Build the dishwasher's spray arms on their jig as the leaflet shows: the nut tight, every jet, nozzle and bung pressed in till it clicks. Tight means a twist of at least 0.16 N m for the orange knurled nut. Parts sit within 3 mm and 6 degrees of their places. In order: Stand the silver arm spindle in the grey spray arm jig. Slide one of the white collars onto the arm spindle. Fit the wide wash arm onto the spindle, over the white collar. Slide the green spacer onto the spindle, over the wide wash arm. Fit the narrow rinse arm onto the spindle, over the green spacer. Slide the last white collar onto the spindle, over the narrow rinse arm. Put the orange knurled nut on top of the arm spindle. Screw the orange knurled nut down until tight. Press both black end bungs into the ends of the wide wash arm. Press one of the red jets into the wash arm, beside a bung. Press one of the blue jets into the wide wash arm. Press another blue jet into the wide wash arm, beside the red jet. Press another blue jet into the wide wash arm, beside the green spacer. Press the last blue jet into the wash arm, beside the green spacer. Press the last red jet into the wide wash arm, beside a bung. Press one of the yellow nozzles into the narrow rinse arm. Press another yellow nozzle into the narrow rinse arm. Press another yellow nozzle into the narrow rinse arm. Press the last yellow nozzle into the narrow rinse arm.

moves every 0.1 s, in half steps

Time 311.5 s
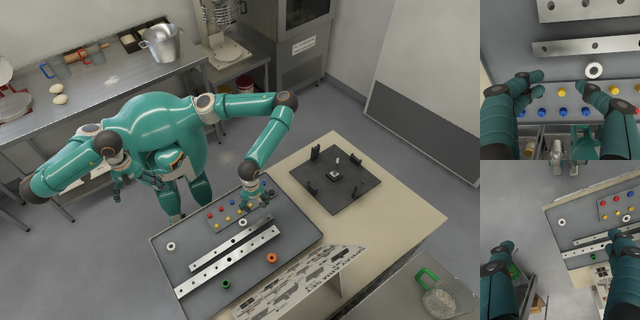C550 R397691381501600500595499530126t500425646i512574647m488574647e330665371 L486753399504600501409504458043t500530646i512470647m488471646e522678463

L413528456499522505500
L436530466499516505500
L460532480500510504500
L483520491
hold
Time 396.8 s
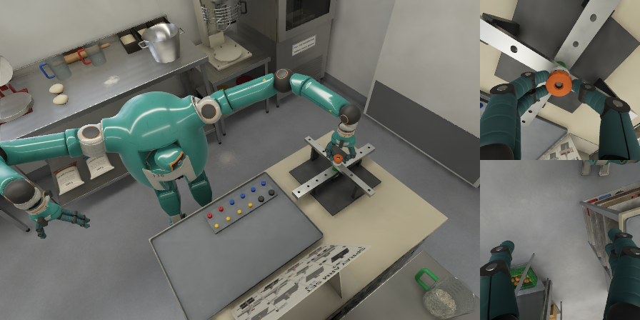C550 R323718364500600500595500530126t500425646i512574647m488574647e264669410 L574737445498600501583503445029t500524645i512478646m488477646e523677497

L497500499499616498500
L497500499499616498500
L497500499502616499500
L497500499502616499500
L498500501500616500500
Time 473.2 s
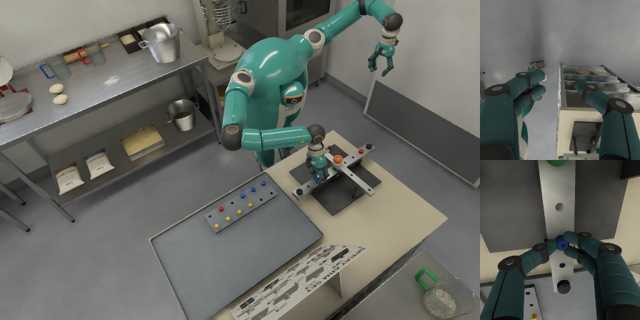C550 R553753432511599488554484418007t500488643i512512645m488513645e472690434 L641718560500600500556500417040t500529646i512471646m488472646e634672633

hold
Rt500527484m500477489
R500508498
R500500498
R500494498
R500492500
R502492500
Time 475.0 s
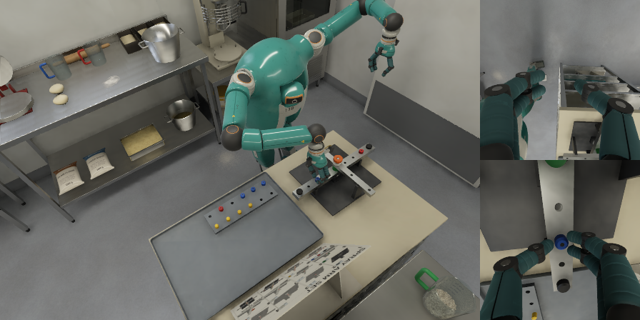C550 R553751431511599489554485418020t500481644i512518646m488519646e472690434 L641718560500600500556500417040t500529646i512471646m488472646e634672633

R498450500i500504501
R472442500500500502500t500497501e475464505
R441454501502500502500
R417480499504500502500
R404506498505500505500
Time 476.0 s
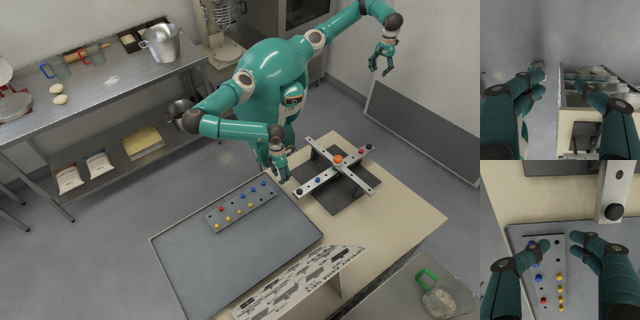C550 R511747431506600493555491417027t500478645i512521647m488522647e437678447 L641718560500600500556500417040t500529646i512471646m488472646e634672633

R399526499
R401526499504500502500
R404524498505500505500
R422526498
R448526499502500502500
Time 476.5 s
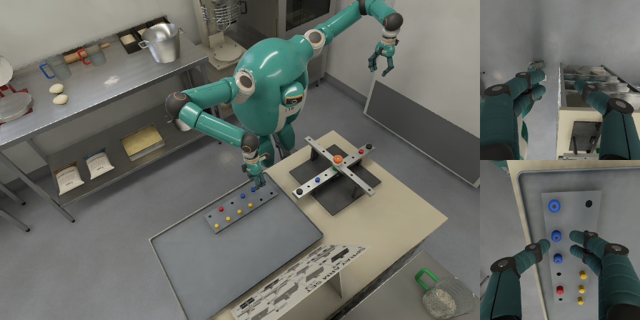C550 R487755430503600496555495417027t500478645i512521647m488522647e422669461 L641718560500600500556500417040t500529646i512471646m488472646e634672633

R474518501
hold
hold
hold
hold
R502520500
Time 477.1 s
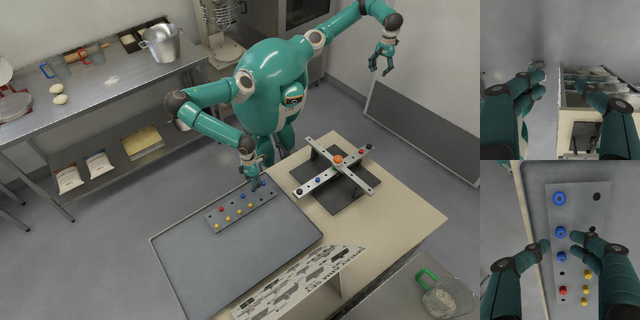C550 R485756430502600496555496417027t500478645i512521647m488522647e421668463 L641718560500600500556500417040t500529646i512471646m488472646e634672633

R502540500
R502542500
R500530500
R500516502
hold
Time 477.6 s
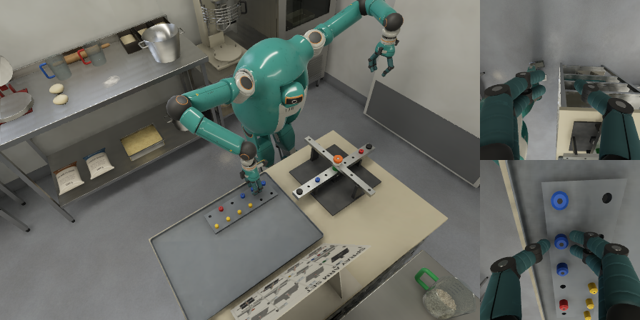C550 R485765431502600497555496417027t500478645i512521647m488522647e423671460 L641718560500600500556500417040t500529646i512471646m488472646e634672633

R500500500
hold
Rt500504500i500496500m500496500
Ri500495500m500495500
Rt500504500i500495500m500495500
Rt500504500i500495500m500495500
Rt500504500i500495500m500495500
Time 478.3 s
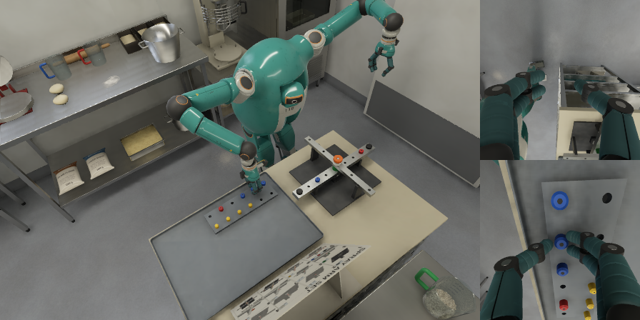C550 R485764430502600497555496417017t500482645i512516647m488516647e423671460 L641718560500600500556500417040t500529646i512471646m488472646e634672633

Rt500504500
Rt500506498i500495498m500495498
Rt500513494i500490495m500490495
Rt500517492i500487494m500487494
Rt500515493m500489495
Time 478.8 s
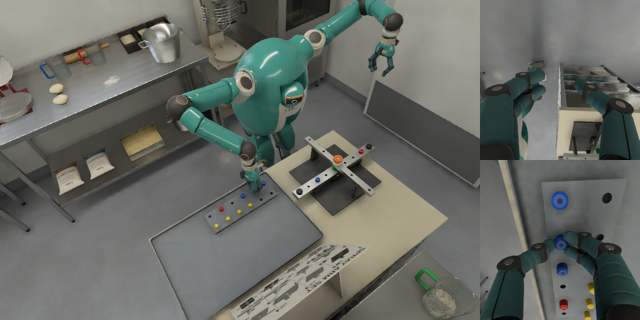C550 R485764430502600497555496417010t500486645i512513646m488512646e423671460 L641718560500600500556500417040t500529646i512471646m488472646e634672633

Rt500516493i500487495m500488496
Rt500513495i500489497m500491497
Ri500489496
R500496500
R502470500t500512495i500490496
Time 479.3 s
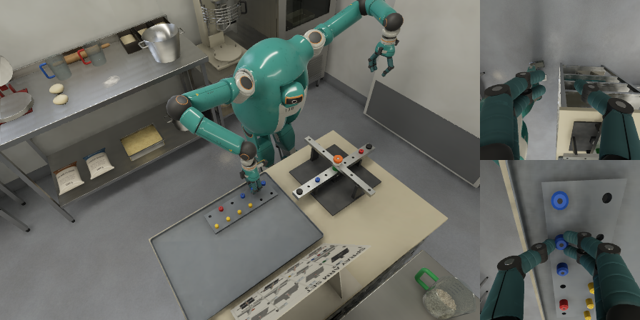C550 R485764430502600497555496417010t500486645i512513646m488512646e423671460 L641718560500600500556500417040t500529646i512471646m488472646e634672633

R510442503t500511495i500491496m500492497
R537434511
R566440517t500510496i500492497
R586454521t500512495i500490496
R596464522500500500500t500513495m500491497
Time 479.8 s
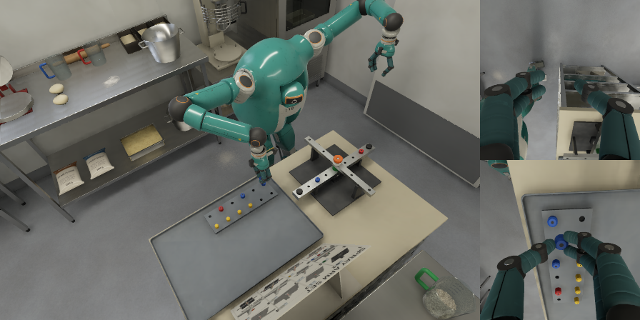C550 R498749434502600497555496417010t500486645i512513646m488512646e427672456 L641718560500600500556500417040t500529646i512471646m488472646e634672633

R598468523e568528438
R598468523
R598466525498500500500
R598468525
R598468523t500511495i500491497m500492497
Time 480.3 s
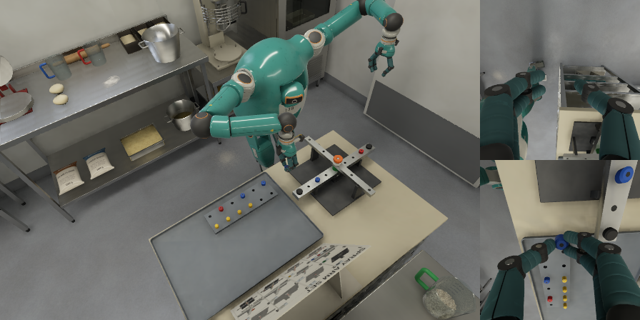C550 R525740441502600496555495417010t500486645i512513646m488512646e449679441 L641718560500600500556500417040t500529646i512471646m488472646e634672633

R598468525
R598466525498500498500e602498477
R598468525t500510495e601492487
R598470525t500508497i500493497m500494498
R598470525
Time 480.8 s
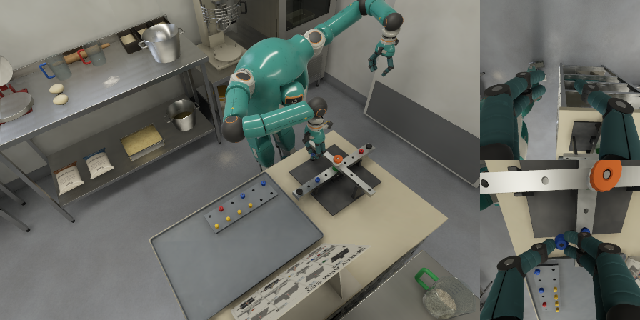C550 R552730448503600495555495417010t500486645i512513646m488513646e477679435 L641718560501600500556500417040t500529646i512471646m488472646e633672633

R599482527i500492497
R602486525t500510496
R602492525498502498500
R600500525m500493497
R598516525t500512495i500491497m500492497
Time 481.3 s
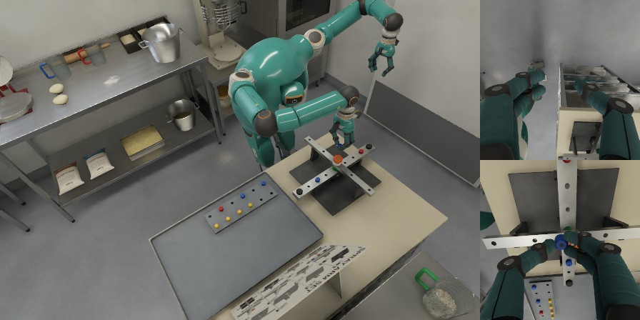C550 R580727455503600496554495416010t500485645i512513646m488513646e506680440 L641718560500600500556500417040t500529646i512471646m488472646e634672633

R592534524t500513494i500489496m500491496e584512535
R568558519t500514494m500490496e559522526
R541572509
R518568502
R504556501t500511495i500490496m500492497
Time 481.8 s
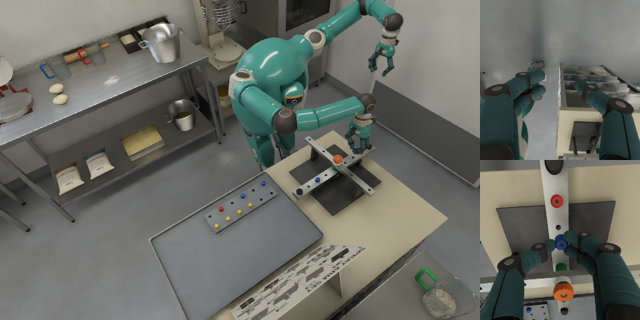C550 R596742459503600495554495416010t500486645i512513646m488512646e520687446 L641718560500600500556500417040t500529646i512471646m488472646e634672633

R500532500t500509496i500492497m500494498
hold
R500500500
hold
hold
hold
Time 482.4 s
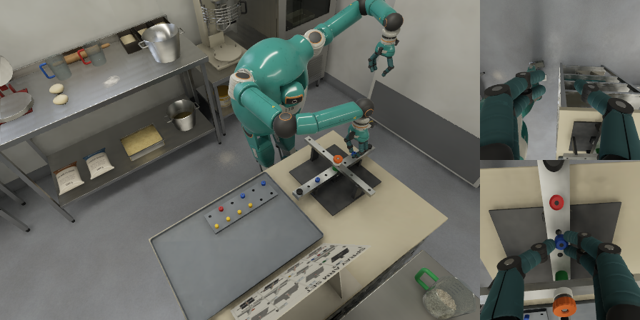C550 R596747459503600495554494416010t500485645i512513646m488512646e520689446 L641718560500600500556500417040t500529646i512471646m488472646e634672633

R501506504502500500500
R503510506506500503500
R503512504
R504512501
R502512500
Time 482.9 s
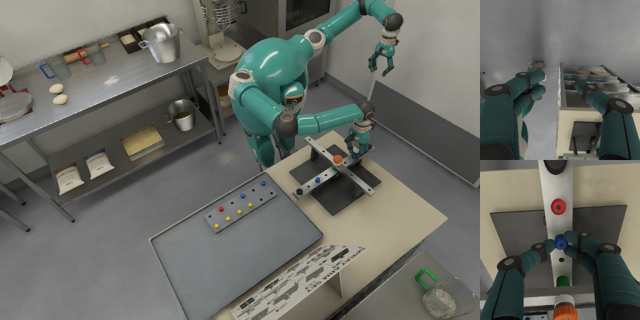C550 R596749460502600498554497416010t500485645i512513646m488512646e521691447 L641718560500600500556500417040t500529646i512471646m488472646e634672633

R500508500
R498508500
R500506500
R500504500
hold
hold
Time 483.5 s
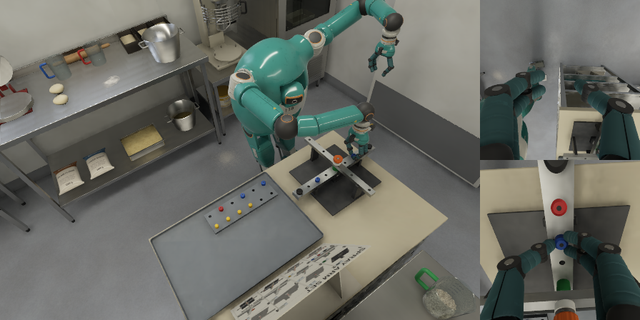C550 R596751460502600498554497416010t500485645i512513646m488512646e521692446 L641718560500600500556500417040t500529646i512471646m488472646e634672633

hold
R500502500t500516493i500487495m500489496
R500506500502500500500t500521490i500483493m500485494
R500510500t500521489i500483492m500485493
R500512500i500482492m500484493
R500514500t500520490m500485494
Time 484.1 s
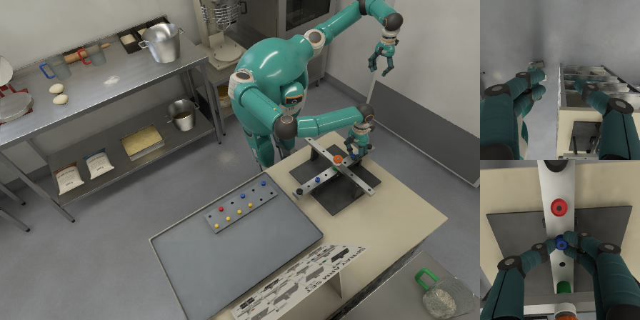C550 R596752460502600498554497416008t500487644i512512646m488512646e521693446 L641718560500600500556500417040t500529646i512471646m488472646e634672633

R500516500t500523488i500480491m500483492
R500518500t500526485i500478489m500480490
R500518500t500529483i500475488m500477489
R500518500t500529482
R500514500t500530482
R500506500i500475487
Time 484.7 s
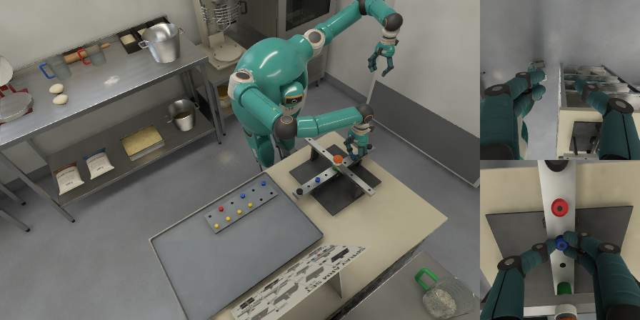C550 R596753460503600498554497416008t500487644i512512646m488511645e521693446 L641718560500600500556500417040t500529646i512471646m488472646e634672632

R500498500
R500494500
R500490500
R500490500t500525486i500478490m500480491
Rt500524487i500479490m500481491
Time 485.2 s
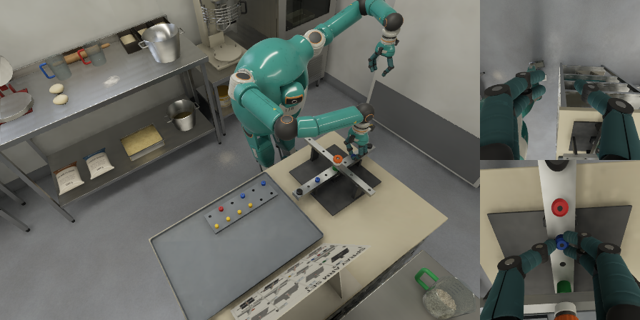C550 R596752460502600498554498416008t500487644i512512646m488512646e521693446 L641718560500600500556500417040t500529646i512471646m488472646e634672633

Rt500527485i500477489m500479490
Rt500529482i500474487m500476488
Rt500528483i500476487m500478489
R500500500t500514493i500488495m500489495
R500504500t500499500i500500501m500501500
Rt500498500i500502500m500502500
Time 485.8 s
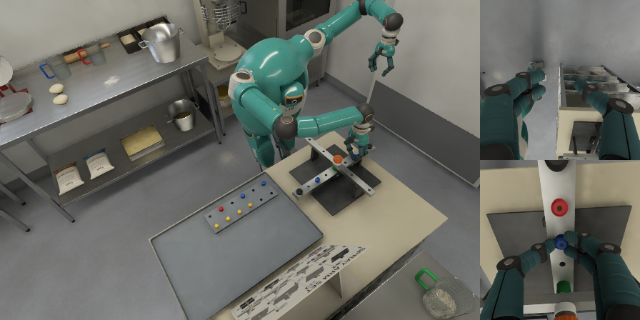C550 R596752460502600499554498416011t500485645i512513647m488513646e521693446 L641718560500600500556500417040t500529646i512471646m488472646e633672633

Rt500498500i500503500m500503500
Rt500497500i500504500m500504500
R500502500t500494500i500507500m500507500
R500482500
R500452502t500496501
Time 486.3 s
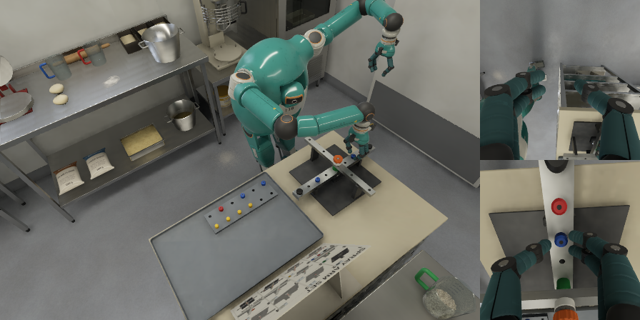C550 R596749460502600499554498416024t500479645i512521647m488520646e521692446 L641718560500600500556500417040t500529646i512471646m488472646e634672633

R486426498e489454494
R465418493
R439430486
R416452481500500500500
R400476477
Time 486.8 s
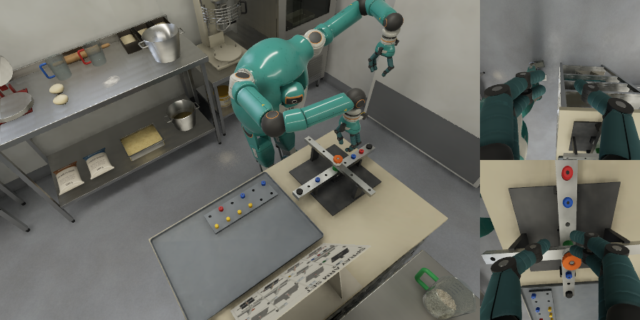C550 R581731457503600498554497416027t500477646i512522647m488521646e509682441 L641718560500600500556500417040t500529646i512471646m488472646e634672633

R396492479
R394504478
R394512478500500502500e393496482
R396522479e394496490
R398530479
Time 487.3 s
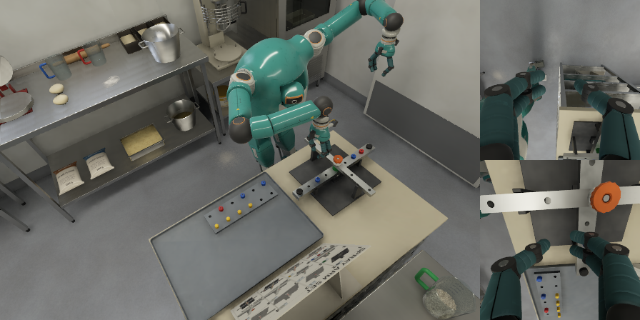C550 R552734450503600497555496416027t500477646i512522647m488521646e480681435 L641718560500600500556500417040t500529646i512471646m488472646e633672633

R400534477
R400536477
R398536479500498502500
R398536479
R400536479
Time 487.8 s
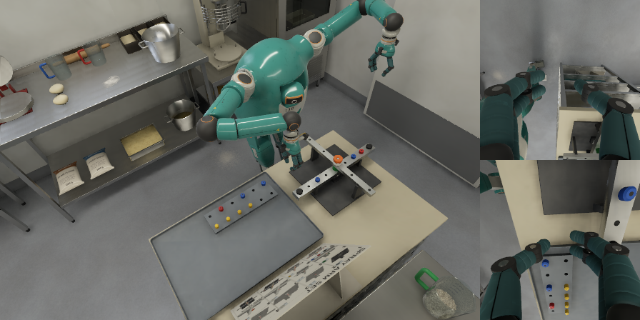C550 R524744444502600497555496417027t500477646i512522647m488521646e451681440 L641718560500600500556500417040t500529646i512471646m488472646e633672633

R400536479
R400536479500500500500
R400536479
R415534483
R441532488
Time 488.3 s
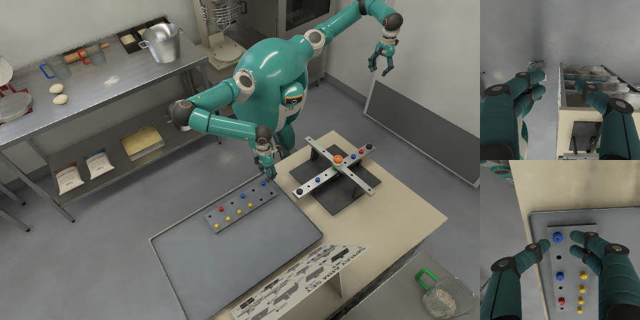C550 R499754439503600497555496417027t500477646i512522647m488521646e428674454 L641718560500600500556500417040t500529646i512471646m488472646e634672633

R469524494
hold
hold
R500500500
hold
R500512500
